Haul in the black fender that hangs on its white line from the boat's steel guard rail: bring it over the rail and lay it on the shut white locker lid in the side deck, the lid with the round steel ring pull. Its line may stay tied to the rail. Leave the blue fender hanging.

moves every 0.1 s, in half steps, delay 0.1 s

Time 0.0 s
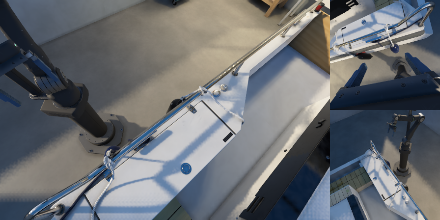C566 R421610304540588475426515434110

hold
R508508490502498500500
R523520477504494498500
R540536462508490496500
R550548456510488495500
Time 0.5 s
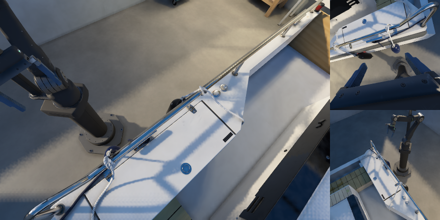C566 R424613301542588478428517432110

R558562453510486493500
R564570461511486489500
R568576471511486489500
R569580483509488488500
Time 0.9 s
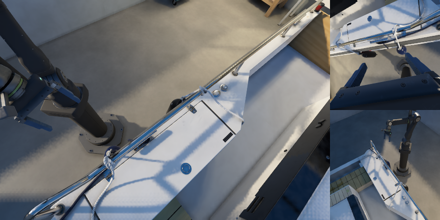C566 R437627292549587490437527427110

R572584500509490488500
R571580514507490488500
R571578526507492488500
R572578536505492488500
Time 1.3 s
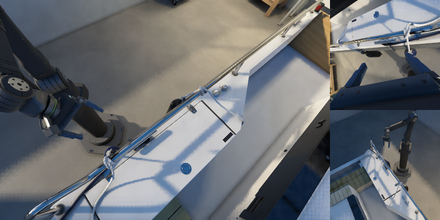C566 R455647293557582501446538425110

R570574546502494490500
R566570551502496490500
R563566559500496490500
R563566565500496492500
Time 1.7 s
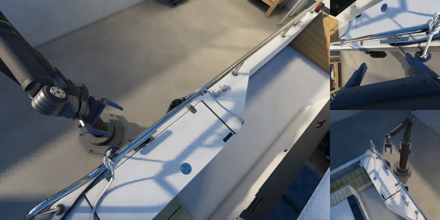C566 R468661302562579504451542423110

R561560567498496492500
R561560571496498492500
R560556573496500492500
R560554575494500492500
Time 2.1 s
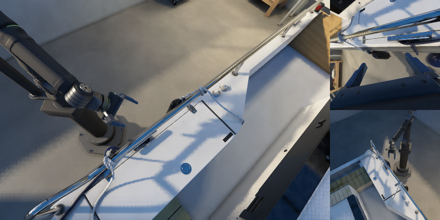C566 R482675319566575503455543422110

R560552577492500492500
R560552579490500492500
R562548577491502490500
R562546577489502489472
